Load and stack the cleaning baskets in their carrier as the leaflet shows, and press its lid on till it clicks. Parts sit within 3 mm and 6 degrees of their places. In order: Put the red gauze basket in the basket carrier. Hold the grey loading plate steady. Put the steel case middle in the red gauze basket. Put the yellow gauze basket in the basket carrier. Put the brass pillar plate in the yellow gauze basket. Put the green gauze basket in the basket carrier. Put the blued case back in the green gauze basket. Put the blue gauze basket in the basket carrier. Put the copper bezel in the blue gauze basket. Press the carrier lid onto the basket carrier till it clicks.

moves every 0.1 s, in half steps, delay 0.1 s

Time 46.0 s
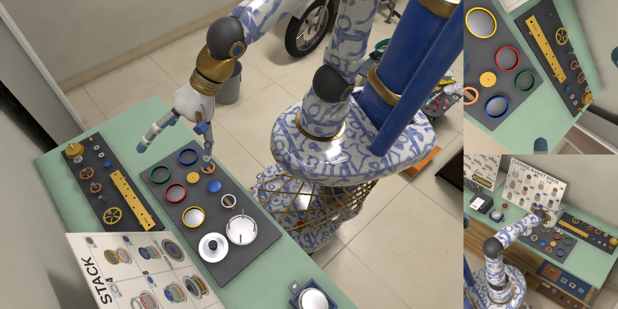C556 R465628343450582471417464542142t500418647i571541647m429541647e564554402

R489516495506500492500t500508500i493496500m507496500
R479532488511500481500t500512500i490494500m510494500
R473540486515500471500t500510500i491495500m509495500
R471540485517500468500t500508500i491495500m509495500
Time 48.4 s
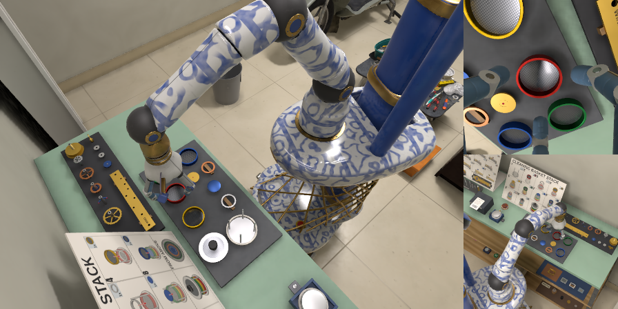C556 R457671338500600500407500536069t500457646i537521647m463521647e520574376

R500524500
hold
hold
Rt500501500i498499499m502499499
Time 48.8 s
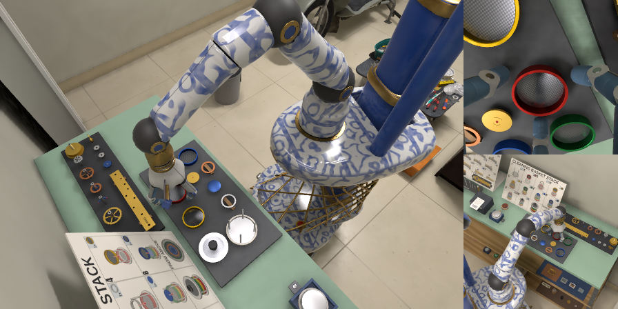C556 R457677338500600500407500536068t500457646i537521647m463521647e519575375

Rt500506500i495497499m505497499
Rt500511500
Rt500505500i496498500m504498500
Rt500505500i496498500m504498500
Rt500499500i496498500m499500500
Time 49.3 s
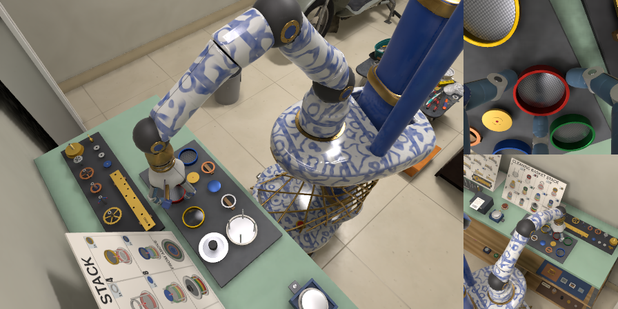C556 R457677338500600500407500536056t500465646i532518646m468519646e519575375

Ri496498500
Rt500503499i497498499m504497499
Rt500507498i494497498m509496498
R504488498
R508470496
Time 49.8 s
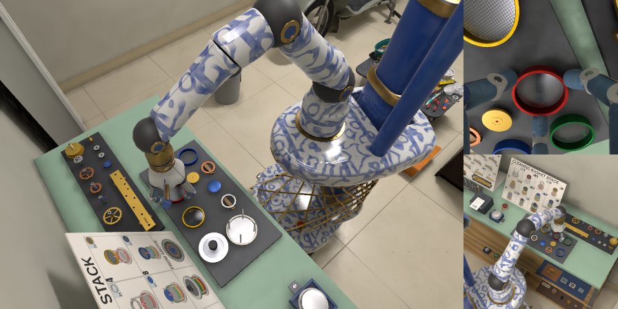C556 R457677338500600500407500536054t500466646i530517646m468518646e519575375

R527456485t500505499i494497498
R549452471m507495498
R569456460
R577462456
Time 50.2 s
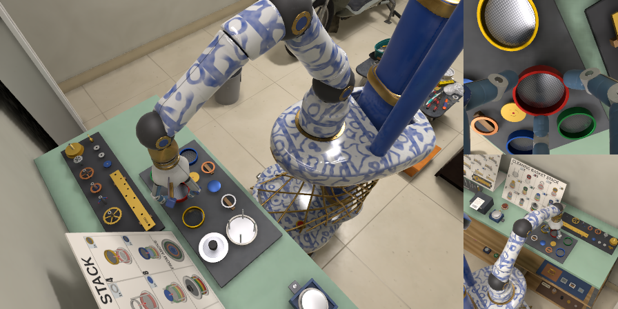C556 R463669335499600500407499536054t500466646i530517646m468519646e524571376

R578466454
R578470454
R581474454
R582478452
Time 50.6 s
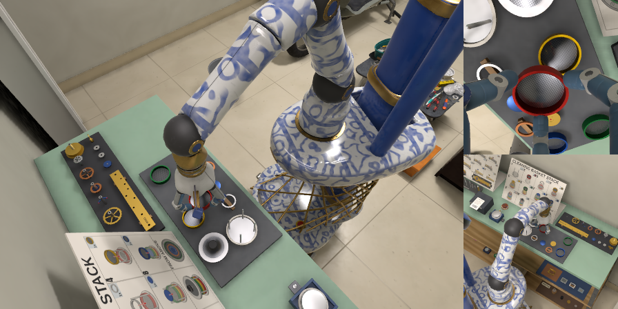C556 R479662325499600500407499536053t500466646i529517646m468518646e535566376

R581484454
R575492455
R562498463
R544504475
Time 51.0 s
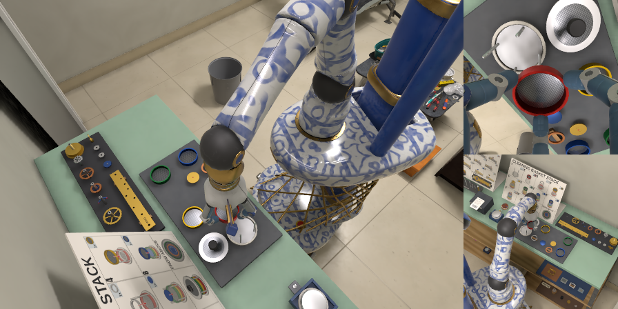C556 R496659316499600500407499536053t500466646i529517646m468518646e542563375

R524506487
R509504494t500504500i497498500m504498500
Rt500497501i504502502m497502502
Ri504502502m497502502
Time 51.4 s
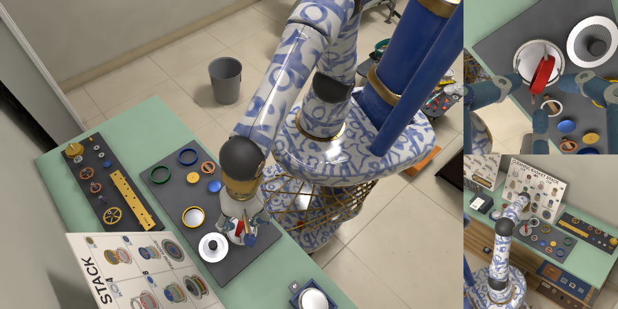C556 R502660312500600500407499536040t500472645i524514644m475514645e544563374

Rt500497501
hold
Rt500496500i503502500m497502500
Rt500491500i508505500m492505500
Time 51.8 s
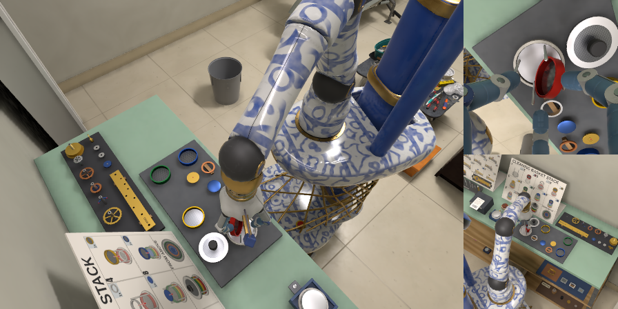C556 R502660312500600500407500536049t500467646i528516646m472516646e544563374

Rt500486500i512507500m488507500
Rt500488500i511506500m489506500
Rt500493500
hold
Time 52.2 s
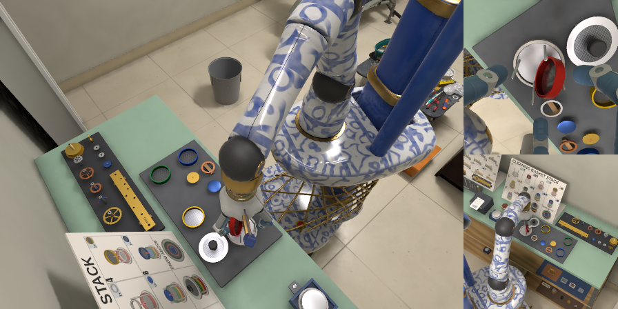C556 R502660312500600500407500536075t500454646i539523646m461523646e544563374

hold
R504508501500492500500
R509516501500486500500
R509520501500484500500
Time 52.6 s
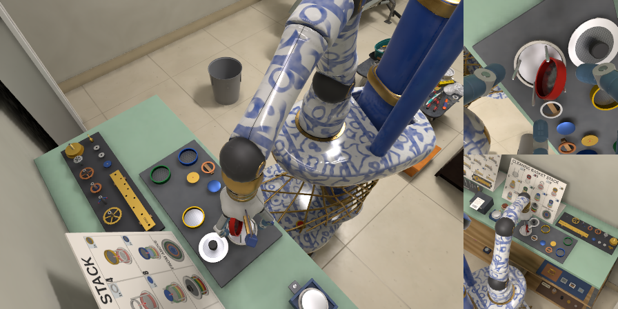C556 R503661312500600500405500531078t500453646i541524646m459523646e544563374

R507522500500484500500
R504528501
R503534499
R500536500
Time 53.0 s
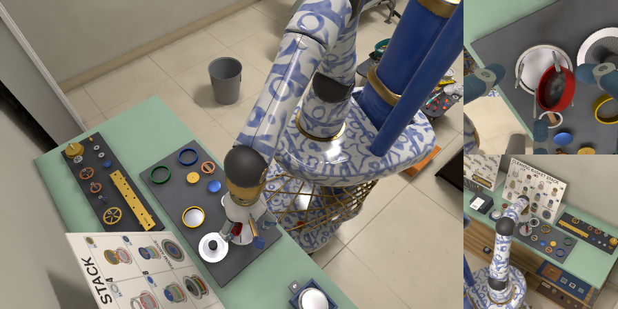C556 R504666312500600500403500524078t500453646i541524646m459523646e543564373

R500532500
R500520500
hold
hold
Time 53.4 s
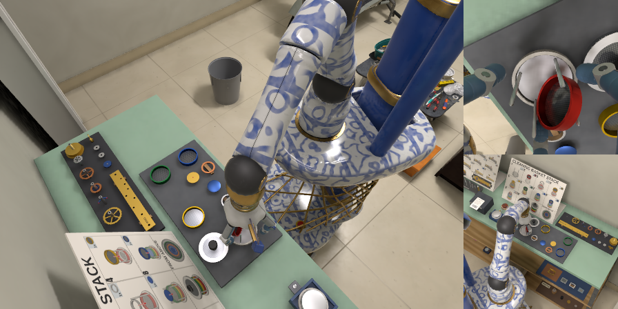C556 R504672312500600500403500524078t500453646i541524646m459523646e541565370

hold
Rt500505500i496498500m504498500
hold
Rt500505500i496498500m504498500
Rt500505500i496498500m504498500
Rt500505500i496498500m504498500
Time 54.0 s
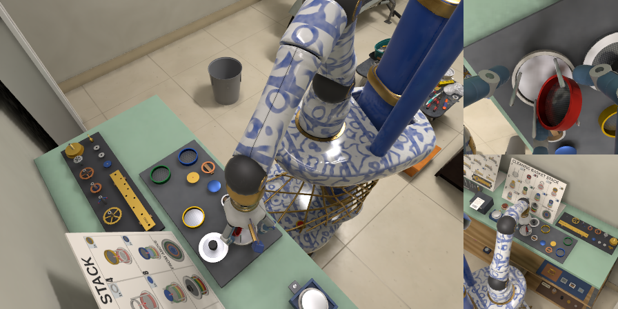C556 R504672312500600500403500524070t500457646i538522646m462522646e541565370

Ri496498500m504498500
Rt500501500i498499500
Rt500504499i494496499m507496499
Ri493496499
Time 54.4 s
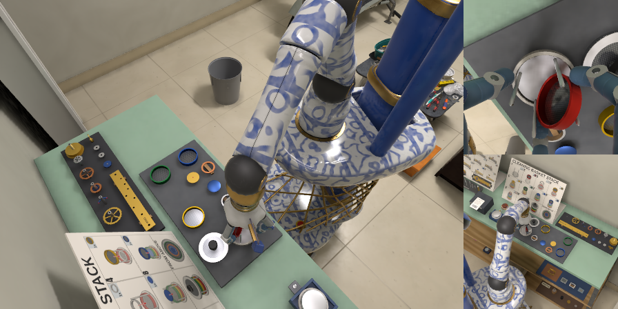C556 R504672312500600500403500524064t500462646i536520646m465520647e541565370

Rt500505499i491496498m508496498
R500496500
R500490500t500497501i497501500m503500500
R500484500t500496501
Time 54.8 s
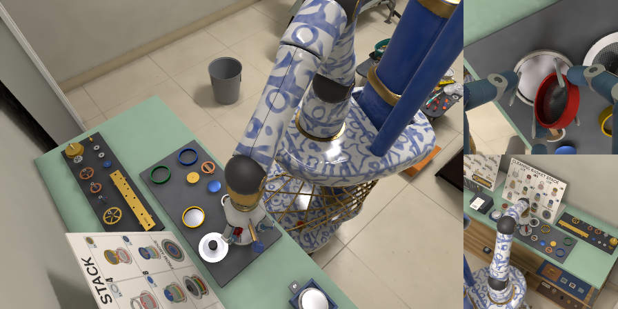C556 R504671312500600500403500524058t500466646i535517646m465518646e541565370

R502480501t500496501i497502501m504501500
R502476501i496501500m505501499
R500468500i495501500m506500500
R499462502
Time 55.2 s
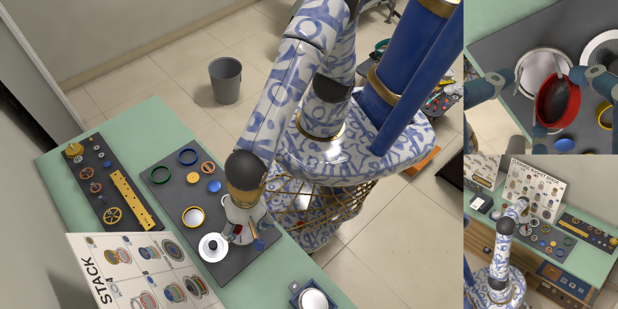C556 R504667312500600500403500524063t500462647i535520647m465520647e543564373

R500458500i494499499m506499499
R500460500i493499499m507499499
R500462500i493498499
R500472500i492498499m507499499
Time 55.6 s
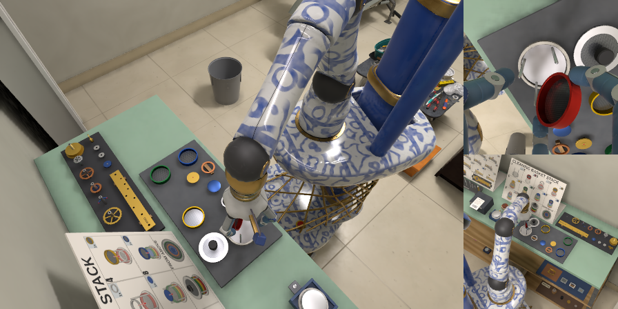C556 R504658312500600500403500524063t500462647i535520647m465520647e545562375

R500486500
Ri491498498m508499498
hold
Ri491497498m509498498
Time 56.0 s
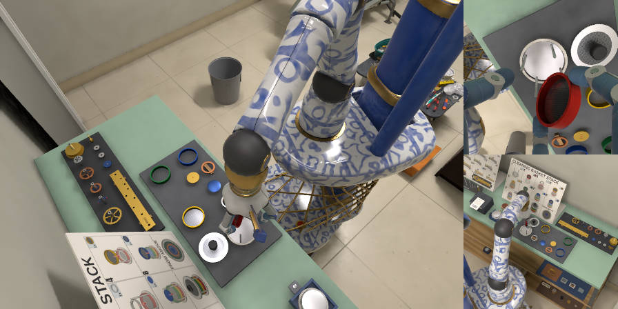C556 R504655312500600500403500524062t500462647i535520647m465520647e545562376

R491500506499500497500i490497498
R474498516497500493500m510498498
R455498527495502487500
R439500536493502478500i489498498m511498498
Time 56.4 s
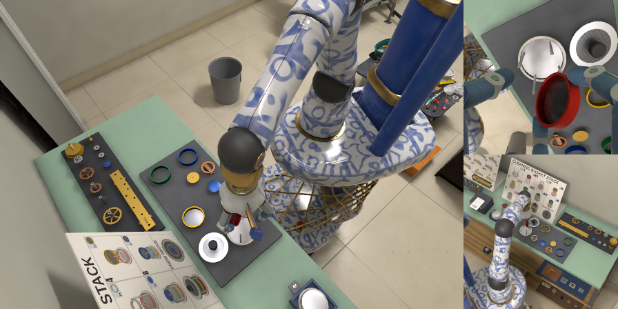C556 R501655314503600499403503524062t500462647i535519647m465519647e542562376

R432502538490502472500
R430504542491504467500
R431508540489506466500i488498498m512497498
R434512539489506466500i488498497
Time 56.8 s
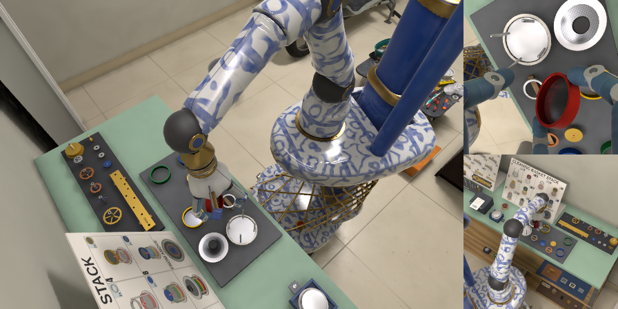C556 R489655321521598494406522526062t500462647i534519647m465519647e532566377

R434518539489504466500m513497497
R434524539489504466500i487498497
R436532536491504467500
R440538534492504470500i487499497m514498497
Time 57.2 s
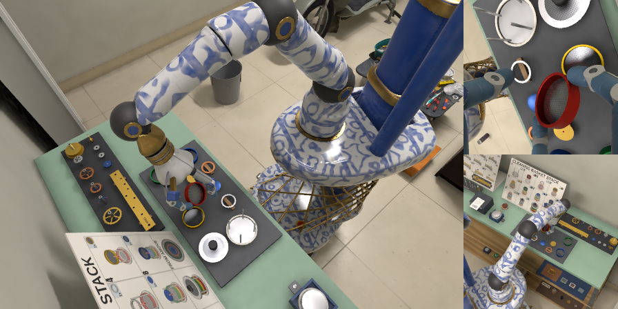C556 R475659329544588485415547526061t500462647i534518647m465519647e514578378

R447544531493504475500
R455548527494504481500i486499497
R470542518495502489500m515498497
R484530509
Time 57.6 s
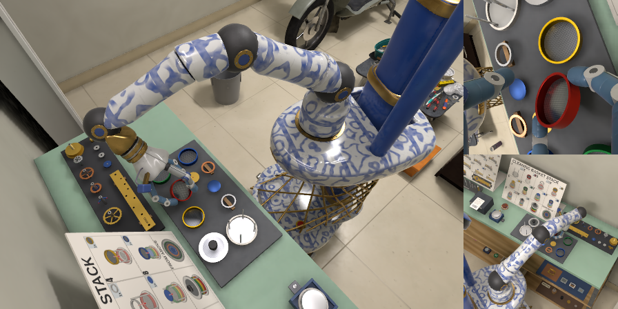C556 R463668336560577479427564525061t500462647i534519647m466519647e497598380

R492516504i485498497
R493512503502500501500m516498497
R493510503
R493510503
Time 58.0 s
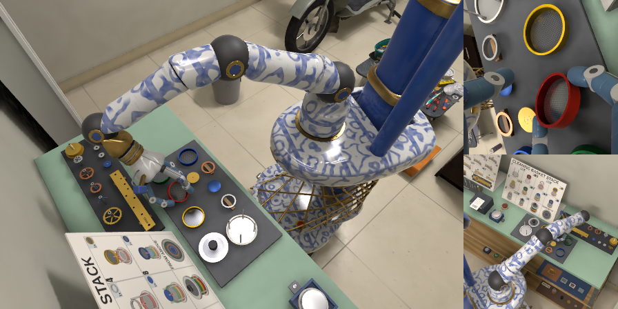C556 R461672337561577479428564525061t500462647i534519647m466519647e495600380

R495510504i484498496m517498496
R496512502
R497510501m517498496
Ri483499497
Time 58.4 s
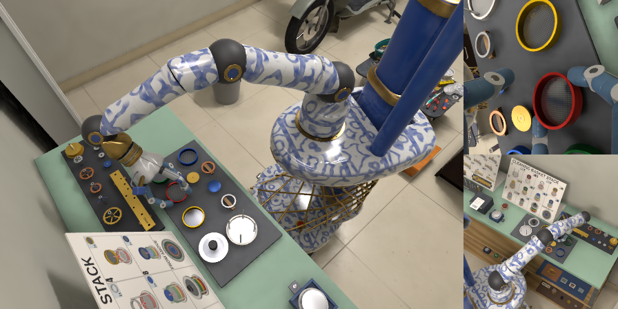C556 R460674337561577479427564525061t500462647i534519646m466519647e494602380

Rm518498496
hold
Ri482498496
Rt500494500i488502497m513502497
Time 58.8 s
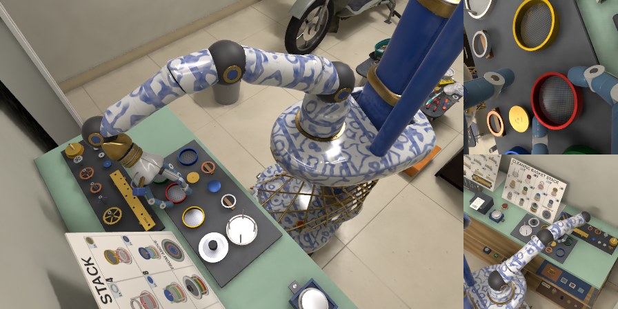C556 R460675337561577479427564525061t500462647i534519647m466519647e494603380

Ri489502497m512502497
Ri489503497m511503497
Ri490502498m510502497
Rm509501498
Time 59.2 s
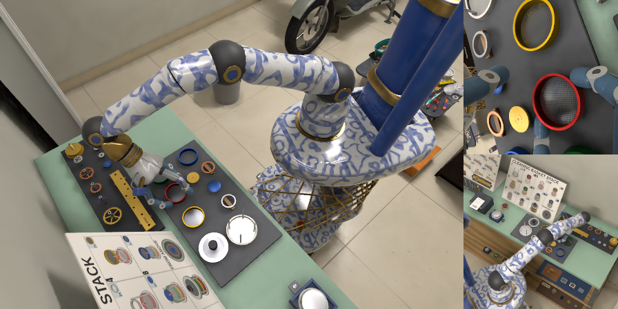C556 R460675337561577479427564525067t500456647i535522646m466522646e494603380

Ri491500498
R499498502501500506500i492500498m508500498
R499498502506500516500m507499499
R500498500510502524500i493500499
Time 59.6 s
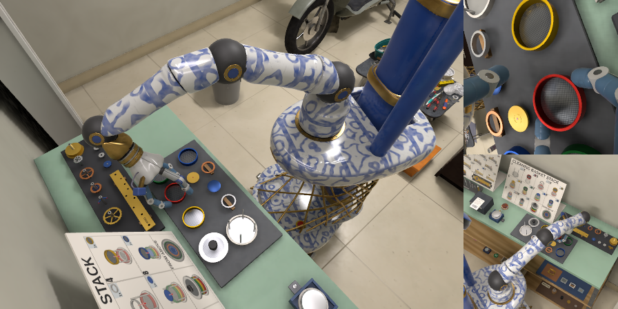C556 R460675337557580480424560526068t500456647i535523646m465523646e496599380

R500500500511502530500m506499499
R497500501512500532500i494499499m506499499
R497498501512500532500i495499500m505499500
R500500500512502532500i496498500m504499500
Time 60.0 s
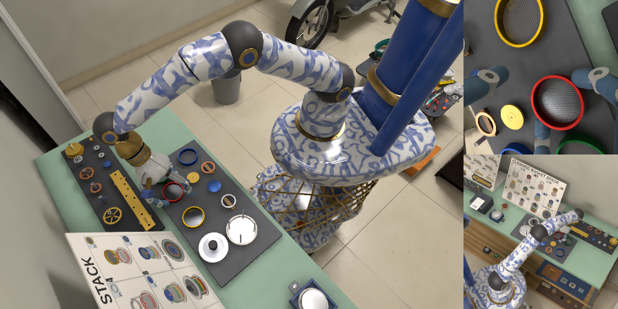C556 R459675338540591486415542530068t500456647i535523646m465523646e502591378

R500502500513502531500m504498500
R497502501513502531500i497498500m503498500
R497502501512502532500i497499500
R497502501510500531500i498499500m502499500
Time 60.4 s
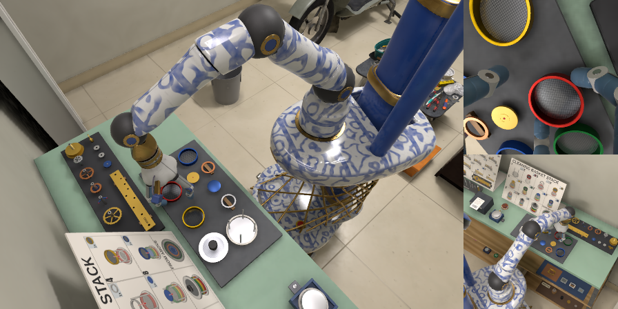C556 R458676338518598493408520535068t500456647i535522646m465522647e511581375

R498502499511500530500
R498502499510502521500i499499500m501500499
R500500500505502511500
Ri500500499m500500499
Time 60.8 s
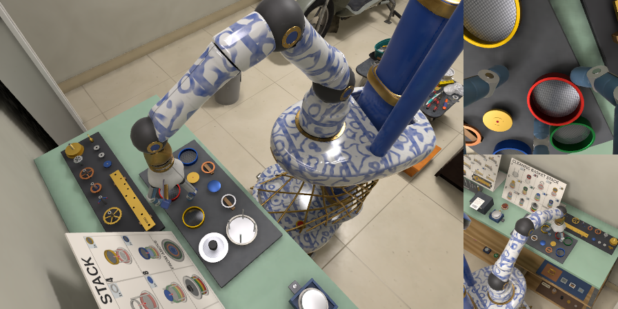C556 R457677338501600500407501536068t500456647i536521647m464521646e519576373

R500500500
hold
Rt500495500i505503501m495503501
R500502500i507504501m494504501
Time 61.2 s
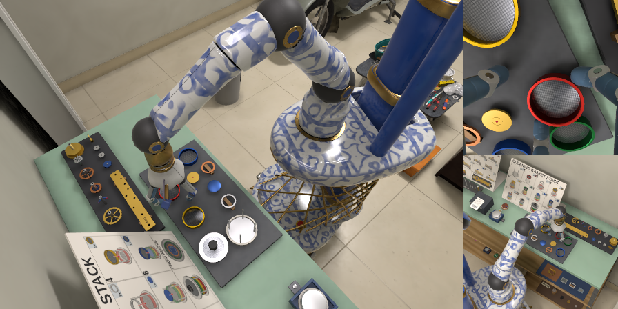C556 R457677338500600500407500536069t500456647i536521646m464522646e520576373

Rm494503501
R500502500i503501500m497501500
hold
hold
hold
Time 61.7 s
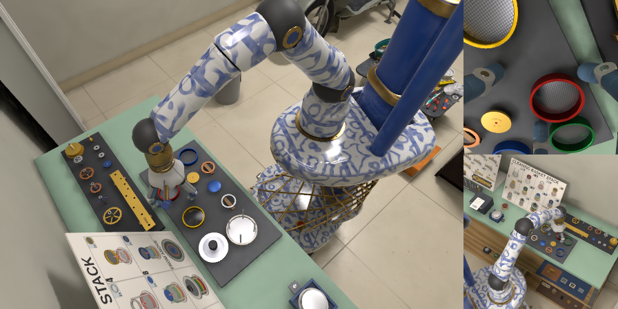C556 R457677338500600500407500536082t500451647i543525647m458525647e520576372

R496500502500510500500t500502500i498499500m502498500
R492500504500522500500t500506499i493496499m507496499
R489498505500528500500t500502500i498499500m502499500
R488498504500530500500t500499500
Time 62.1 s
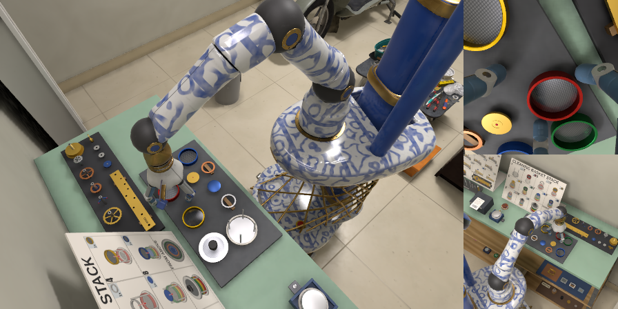C556 R455677339500600500412500548073t500455646i539522646m462522646e519576372

R488498504500530500500m498501500
R488498504500530500500t500499500
R489498505500528500500
R489500505500524500500
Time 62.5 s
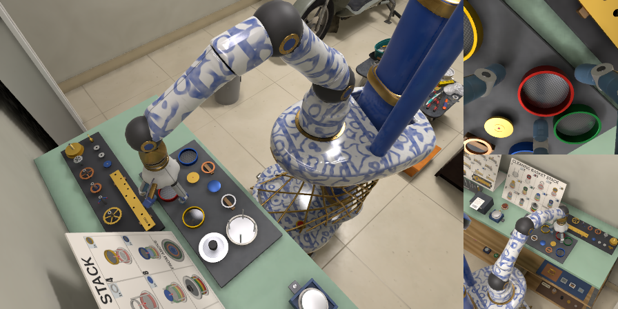C556 R453677339500600500425500566077t500453646i540523647m460523646e518578371

R493500503499516502500
hold
hold
hold
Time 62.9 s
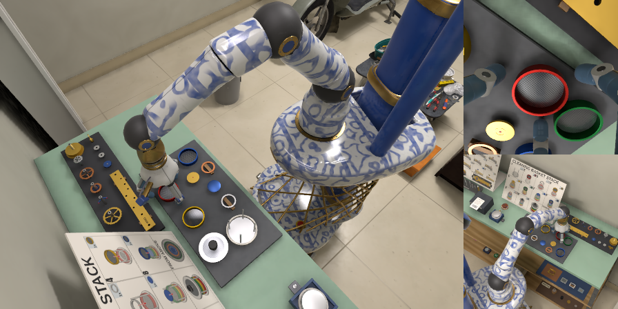C556 R452677340500600499429500571077t500453646i540523647m460523646e518578370

Rt500503500i498499500m502499500
Rt500508500i493496500m507496500
Rt500512500i490494500m510494500
Rt500512500i490494500m510494500
Rt500503500i496497499m504498500
Rt500505499i493496498m507496499
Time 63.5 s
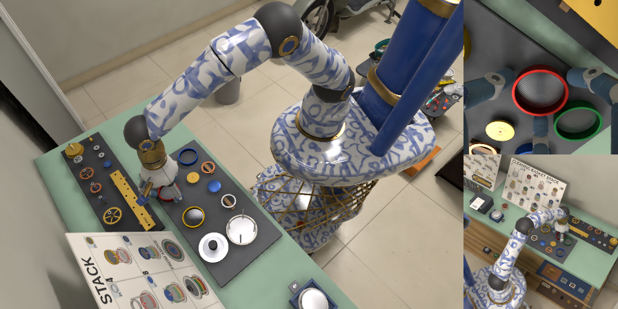C556 R452677340500600499429500571056t500464647i531518647m468518646e518578370

R500496500m507496498
R505480496t500506498i493496498m508495498
R516464491500496500500
R542454478501492498500
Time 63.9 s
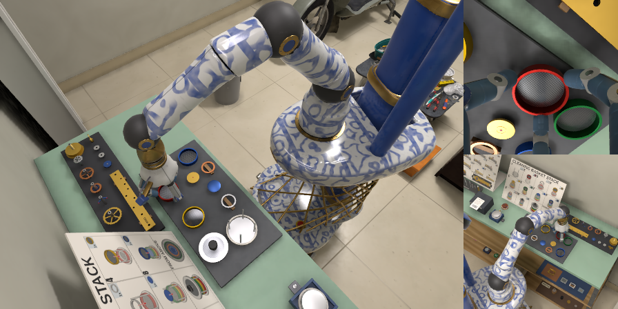C556 R452676339500600499429500571054t500465646i530517646m469518647e519577371

R565454465501486498500
R580458458500482500500m507495498
R584464456500478500500
R585468454501476498500
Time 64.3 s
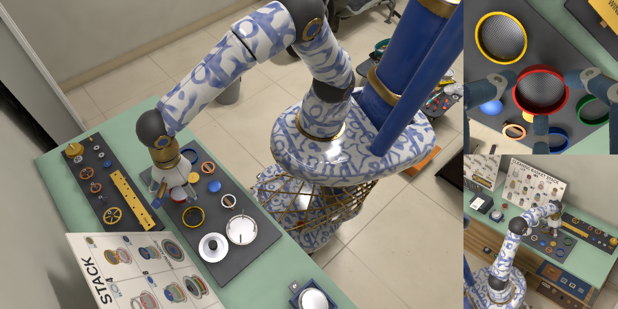C556 R465666333499600499423500564053t500465646i530517646m469518646e529570372

R586472453501474498500
R586478453501476498500
R587480451501478498500
R587486451500478500500
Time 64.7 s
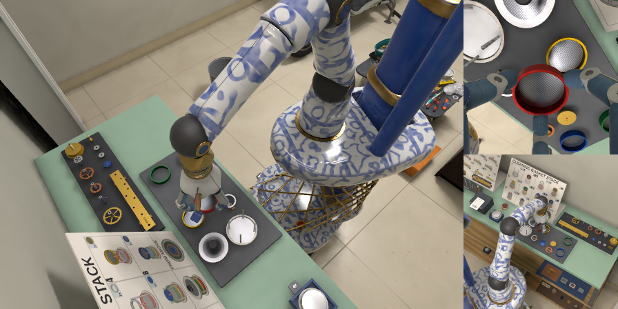C556 R483660323500600500413500549053t500465646i530517646m469518646e539565373

R581494456500482500500
R564500467499488497500
R543504476499494497500
R521504488
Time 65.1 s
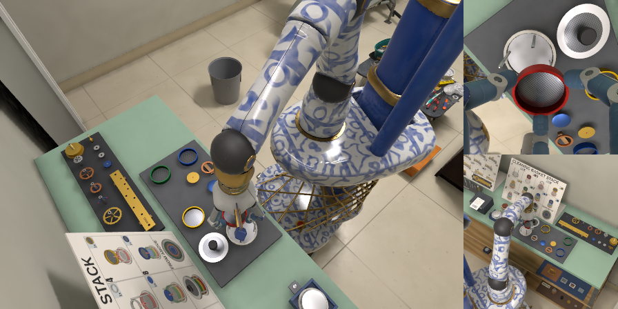C556 R500659314499600500407499537053t500465646i530517646m469518646e545563373

R507502497500498500500
hold
hold
R500508500
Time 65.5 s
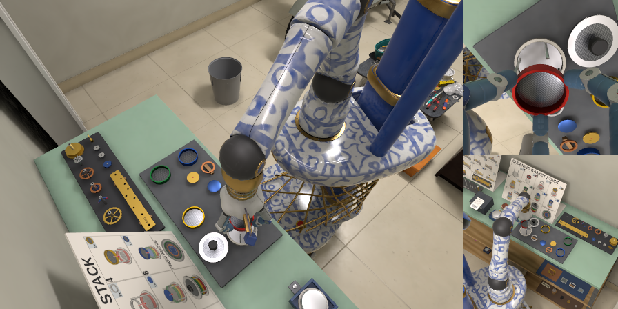C556 R502659313500600500407500535053t500465646i530517646m469518646e546563373

R501516498
R501518498
R500520500
R500528500
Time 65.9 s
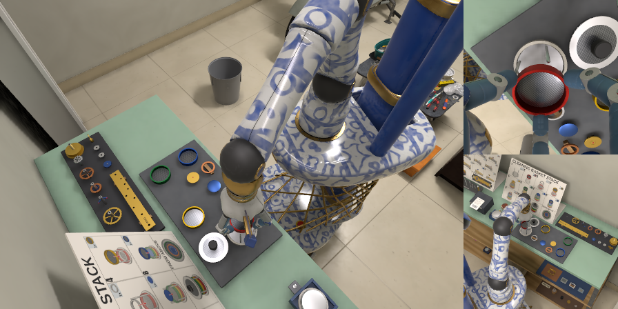C556 R503662312500600500407500536053t500465646i530517646m469518646e545563371

R500538500i493497499m507494498
R500544500
R500546500
R500540500
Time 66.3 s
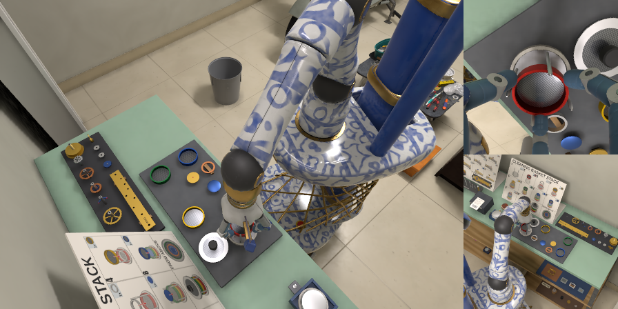C556 R503670312500600500407500536053t500465646i530517647m469517647e544565369

R500530500
R501514503
R500504500
R500500500
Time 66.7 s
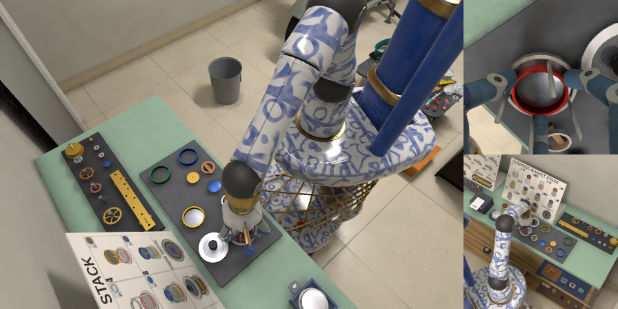C556 R503676312500600500407500536053t500465646i529517647m469517646e542567367

hold
Rt500504499i496498499m506496498
Rt500501500i499499500m502499500
Rt500499500i501500500m499500500
Rt500499500i501501500m499501500
Rt500498500i502501500m498501500
Rt500498500i503502500m498501500
Rt500497500i504502500m496502500
Rt500498500i504503500
Ri505503500m496502500
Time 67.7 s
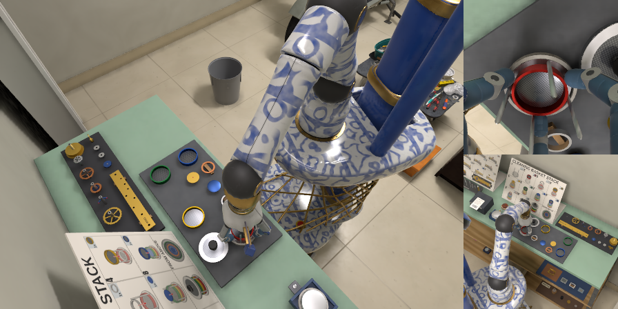C556 R503676312500600500407500536058t500462646i531518646m467518646e542567367

Rm496502500
R500498500
R500482500i500500501
R500462500m500500501
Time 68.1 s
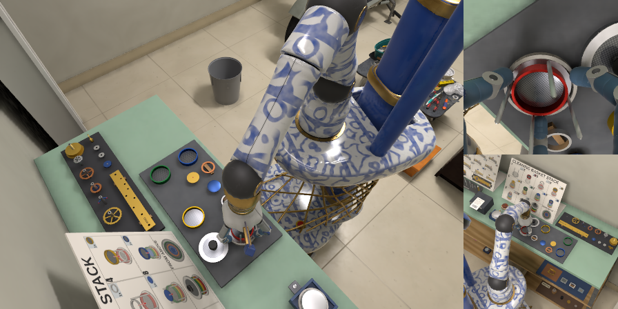C556 R503676312500600500407500536065t500461646i535521646m464520646e542567367

R500444500t500499500m501500500
R500436500m502500500
R499440502i500500499
R499450502
